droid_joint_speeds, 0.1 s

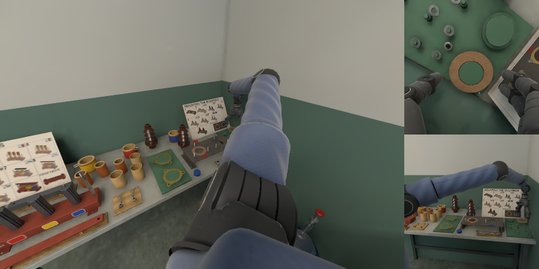R joints 15 104 -56 48 -65 37 55, 226 -1198 54, 1 0 -100, 99 -12 1, 112, tips 0 -68 177, 15 67 178, -15 67 178. Torso joints 612. Base. Head -68 32. Camera 86 -94 640, 32 -78 -54, -93 -38 0

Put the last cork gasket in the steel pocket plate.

[0.14, -0.05, -0.18, 0.04, 0.11, -0.04, 0.07, 0.26, 0.000, 0.000, 0.000, 0.000, 0.000, 0.000, 0.000, 0.000, 0.000, 0.000, 0.000, 0.000, 0.00, 0.00, 0.00]
